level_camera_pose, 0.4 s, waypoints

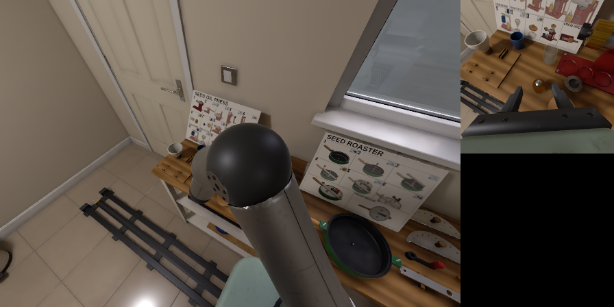R -89 647 413, 0 74 67, 100 0 0, 60. Base. Head 29 49. Camera 1589, 0 75 66, 100 0 0
R478662353500574567600500500060 B500500500 E500500

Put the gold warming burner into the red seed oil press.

R478682362500574567600500501060
